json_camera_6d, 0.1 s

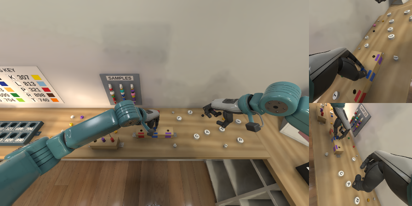R 243 73 497, 1 70 71, -60 -57 56, 13, tips 17 27 106, 18 67 108, 7 43 74. L 0 120 573, 12 75 65, -50 61 -61, 1, tips 15 -36 124, 16 -57 125, 7 -45 62. Base. Head 0 45. Camera 549, 0 -71 -71
{"right": {"position": [0.243, 0.073, 0.497], "rotation": [-0.800, 0.431, -0.418, -0.600, -0.567, 0.564], "gripper": 0.013, "thumb": [0.017, 0.027, 0.106], "index": [0.018, 0.067, 0.108], "middle": [0.007, 0.043, 0.074]}, "left": {"position": [0.000, 0.120, 0.573], "rotation": [0.856, 0.256, -0.450, -0.503, 0.614, -0.608], "gripper": 0.001, "thumb": [0.015, -0.036, 0.124], "index": [0.016, -0.057, 0.125], "middle": [0.007, -0.045, 0.062]}, "base": [0.000, 0.000, 0.000], "head": [0.000, 0.785]}

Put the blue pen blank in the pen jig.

{"right": {"position": [0.222, 0.066, 0.530], "rotation": [-0.723, 0.516, -0.458, -0.690, -0.522, 0.501], "gripper": 0.013, "thumb": [0.017, 0.027, 0.106], "index": [0.018, 0.067, 0.108], "middle": [0.007, 0.043, 0.074]}, "left": {"position": [0.000, 0.118, 0.573], "rotation": [0.855, 0.252, -0.452, -0.504, 0.609, -0.613], "gripper": 0.002, "thumb": [0.015, -0.035, 0.124], "index": [0.016, -0.059, 0.125], "middle": [0.007, -0.045, 0.062]}, "base": [0.000, 0.000, 0.000], "head": [0.000, 0.785]}
